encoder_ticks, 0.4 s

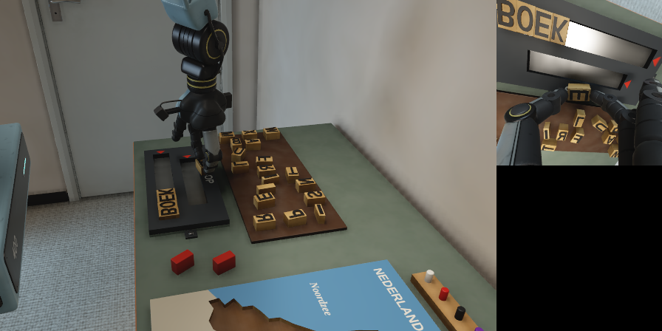R joints -27 33 7 124 4 20 -65, 508 316 64, 1 11 -99, -7 99 11, 36, tips 0 -31 176, 30 110 169, 0 28 178, -30 106 171. Torso joints 494. Camera 285 -516 536, 32 81 -50, 93 -37 1
1745,2419,2128,3458,2094,2273,1304,36,0,-31,176,30,110,169,0,28,178,-30,106,171,494

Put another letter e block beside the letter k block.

1849,2428,2261,3472,1956,2323,985,22,0,-27,175,30,114,166,0,23,177,-30,106,170,494
